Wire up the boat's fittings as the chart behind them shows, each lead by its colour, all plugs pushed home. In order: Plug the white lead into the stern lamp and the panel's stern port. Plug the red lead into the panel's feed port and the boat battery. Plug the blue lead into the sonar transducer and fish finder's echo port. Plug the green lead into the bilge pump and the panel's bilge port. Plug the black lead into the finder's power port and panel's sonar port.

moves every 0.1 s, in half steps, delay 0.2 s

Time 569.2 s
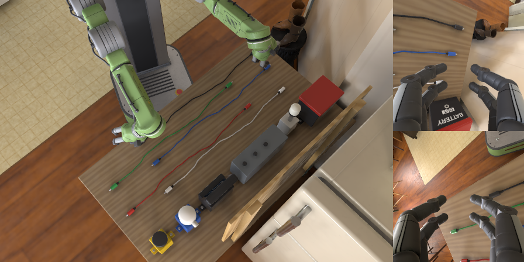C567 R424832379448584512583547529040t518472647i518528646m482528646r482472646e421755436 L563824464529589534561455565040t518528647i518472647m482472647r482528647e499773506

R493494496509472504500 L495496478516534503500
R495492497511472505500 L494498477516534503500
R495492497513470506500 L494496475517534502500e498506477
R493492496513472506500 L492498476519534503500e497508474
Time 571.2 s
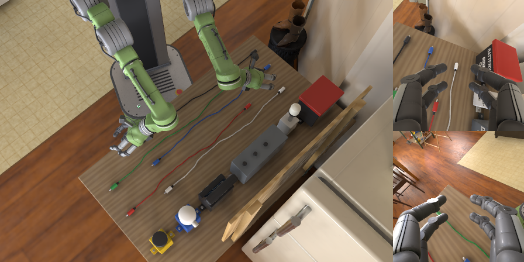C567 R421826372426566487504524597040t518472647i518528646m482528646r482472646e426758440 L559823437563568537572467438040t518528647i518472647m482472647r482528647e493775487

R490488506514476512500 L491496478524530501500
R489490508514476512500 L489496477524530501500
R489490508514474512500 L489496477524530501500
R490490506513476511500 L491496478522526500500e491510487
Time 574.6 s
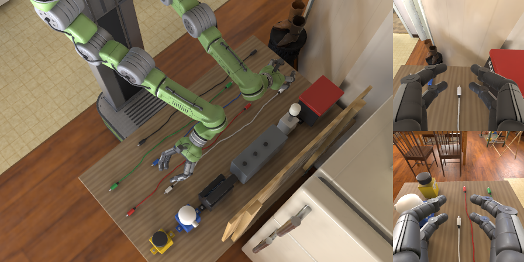C567 R469822343439556444432500573040t518472647i518528646m482528646r482472646e443767419 L577822444560556557568500427040t518528647i518472647m482472647r482528647e494776472

hold
hold
hold
hold
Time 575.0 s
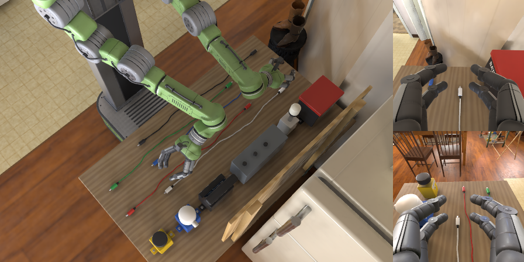C567 R469821344439556443432500573040t518472647i518528646m482528646r482472646e443767419 L577822445560556557568500427040t518528647i518472647m482472647r482528647e494776471

hold
hold
hold
R497508500e504508496 L499508501e504506496
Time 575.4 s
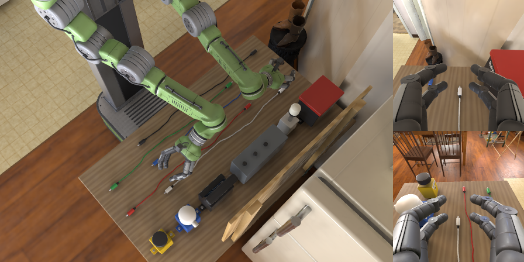C567 R469821344439556443432500573040t518472647i518528646m482528646r482472646e443767419 L577822445560556557568500427040t518528647i518472647m482472647r482528647e494776471

R497522500e503522497 L499520501e504520496
R499536501e503536497 L499536501e503534497
R497546503e504544496 L499546501e503544495
R497552503e504548496 L497552503e503546495
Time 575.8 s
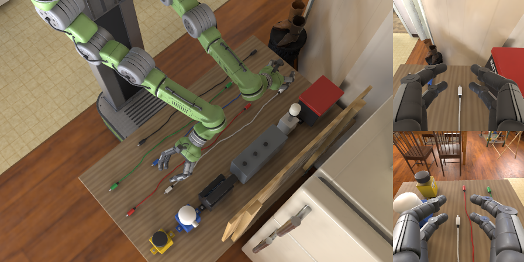C567 R469826343439556443432500573040t518472647i518528646m482528646r482472646e443771419 L577826445560556557568500427040t518528647i518472647m482472647r482528647e494780471

R497550503e504548496 L497548503e502546496
R499544501e503546497 L496544501e502544496
R499540501e503544497 L497542500e503544495
R496540501e503544497 L499542501e504544496
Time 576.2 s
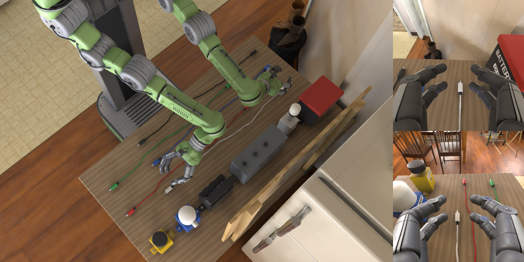C567 R469836344439556444432500573040t518472647i518528646m482528646r482472646e443779419 L577836445560556557568500427040t518528647i518472647m482472647r482528647e494788471

R496540501e503544497 L499540501e503542497
R499536501e503540497 L497536503e503540497
R499526501e503534497 L497526503e501536499
R497512503e501518499 L499512501e503520497
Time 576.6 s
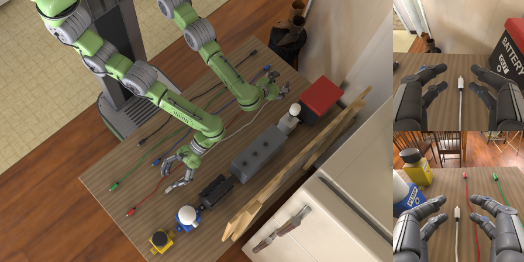C567 R469845344439556443432500573040t518472647i518528646m482528646r482472646e443789419 L577845444560556557568500427040t518528647i518472647m482472647r482528647e494798471

L499500501
hold
hold
hold
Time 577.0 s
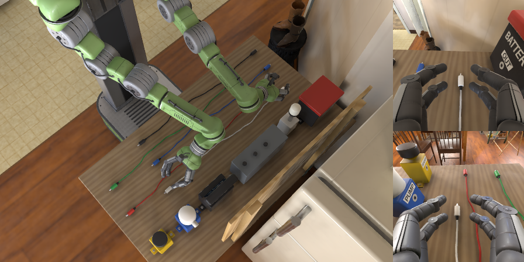C567 R469848344440556443432500573040t518472647i518528646m482528646r482472646e443793419 L577848444560556557568500427040t518528647i518472647m482472647r482528647e494803471

R499506499t500503500i500499501m500499501r500501501 L500506500t500497500i500503500m500503500r500497500
R499512496t500508500i500493501m500493501r500507501e505514493 L503514497t500492500i500509500m500509500r500491500e505498493
R499516493t500512500i500488500m500488500r500512500 L504518496t500488500i500513500m500513500r500487500
R499518493t500512500i500487500m500487500r500513500e505520493 L506518497500502500500t500488500i500513500m500513500r500487500e506496492
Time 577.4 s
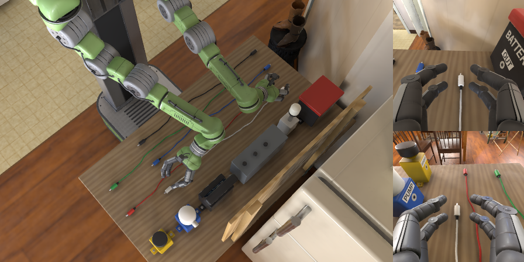C567 R469849343439556444432500573038t518474647i518528647m482528647r482472647e443793419 L577849444560556557568500427037t518526647i518473647m482473647r482527647e494803471

R499518493500498500500t500504499i500494498m500494498r500506498 L504518499t500495498i500508497m500508497r500492497
R497522497t500515494i500478491m500478491r500522491 L501520501t500484493i500523489m500523489r500477489
R496520498t500503500i500496500m500496500r500504500 L501520501t500498500i500504499m500504499r500496499
R494520500t500509496i500487495m500487495r500513495 L500520503t500490497i500514495m500514495r500486495
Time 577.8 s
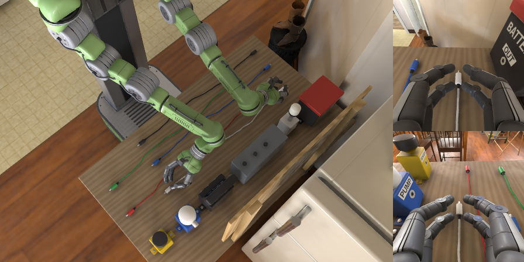C567 R469853341440556443431500573013t518486646i518515646m482515646r482485646e444797417 L579853443561556556568500426010t518514646i518488645m482488645r482512645e496802470

R494516500t500496502i500506503m500505503r500495503 L500516503t500489495i500515493m500517492r500483492
R496514501t500496502i500505503 L500514503t500501501i500498502m500499501r500501501
R496510501 L498510504t500505502i500491504m500493503r500507503
R497508503 L498506504
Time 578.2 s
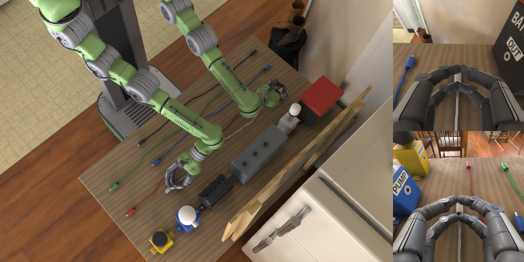C567 R469858341440556443431500573004t518490645i518509645m482509645r482491645e444799417 L580858444561556556568500426000t518508644i518496643m482494644r482506644e496804469

R499502501
L499500501t500500501i500498501
hold
hold
